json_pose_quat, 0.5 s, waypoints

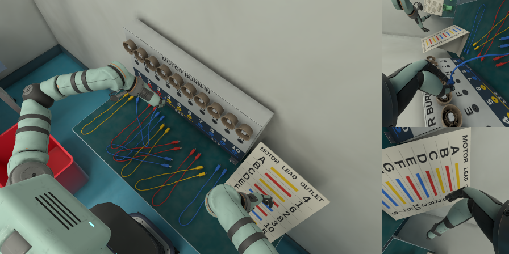R 460 -297 285, -10 -56 -82, 98 -18 0, 81, tips 13 -10 103, 18 89 104, 3 90 105. L 546 197 312, 57 2 -82, -3 100 1, 1, tips 15 -29 104, 14 -49 105, 5 -38 53. Base. Camera 227 -186 1075, 36 27 -89, 66 -75 4
{"right": {"position": [0.460, -0.297, 0.285], "rotation": [0.193, 0.734, 0.610, -0.230], "gripper": 0.081, "thumb": [0.013, -0.010, 0.103], "index": [0.018, 0.089, 0.104], "middle": [0.003, 0.090, 0.105]}, "left": {"position": [0.546, 0.197, 0.312], "rotation": [0.300, -0.014, 0.954, 0.008], "gripper": 0.001, "thumb": [0.015, -0.029, 0.104], "index": [0.014, -0.049, 0.105], "middle": [0.005, -0.038, 0.053]}, "base": [0.000, 0.000, 0.000]}

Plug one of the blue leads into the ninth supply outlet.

{"left": {"position": [0.543, 0.100, 0.359], "rotation": [0.302, -0.008, 0.953, 0.005], "gripper": 0.000, "thumb": [0.016, -0.050, 0.096], "index": [0.017, -0.028, 0.095]}}
